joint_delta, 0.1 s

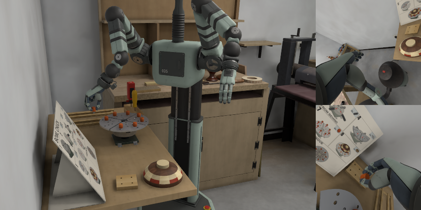R joints 139 7 23 122 52 2 53, 468 -250 198, 0 -1 -100, 63 -78 1, 12, tips 12 26 104, 20 49 105, 4 51 105, -8 36 47. L joints 159 -13 -51 132 -41 -3 -12, 416 352 318, -1 1 -100, -98 -18 1, 81, tips 13 31 88, 18 -110 90, 4 -111 90, -11 -111 88. Torso joints 820. Base. Camera 1505 608 654, -85 -42 -32, -45 89 1

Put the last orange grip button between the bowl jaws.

R452435548514539464662488t502517494i498490496m500491496r500500500 Lt500500500i500500500m500501500r500500500 B500500500
